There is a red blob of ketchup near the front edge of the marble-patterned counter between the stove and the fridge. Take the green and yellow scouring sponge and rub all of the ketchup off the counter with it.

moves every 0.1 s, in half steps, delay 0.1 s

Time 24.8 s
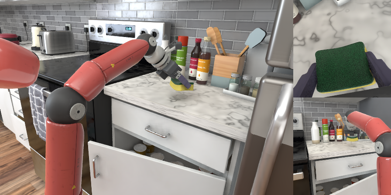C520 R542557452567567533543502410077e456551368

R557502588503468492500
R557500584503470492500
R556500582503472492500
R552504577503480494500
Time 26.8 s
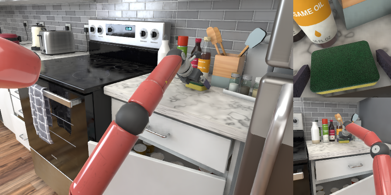C520 R564569484559562552566500425110e490567384

hold
R495484495
R487460490
R476440476
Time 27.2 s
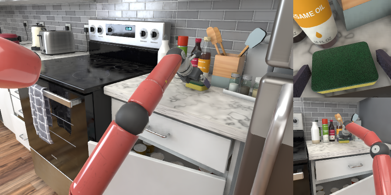C520 R564566484559562552566500425110e490567384

R464430460500502500500
R453440440500510502500
R442466422499522506500
R438486409497530508500
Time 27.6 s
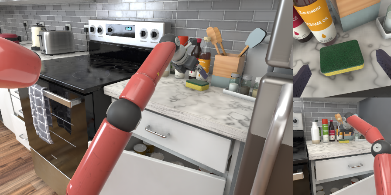C520 R554553471562563547560501420110e480560378

R436494407495534507500
R438496407495534507500
R438496407496532510500
R440496411496532510500
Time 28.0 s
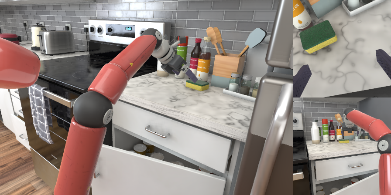C520 R540552450568568529538501407110e459552368

R444498420495530507500
R452498433495524505500e407494511
R460496445497520506500
R474496461499512504500
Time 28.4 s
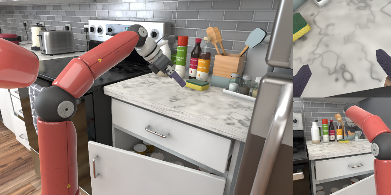C520 R530551435569571514519500402110e439550369

R491500482500506502500
hold
hold
hold
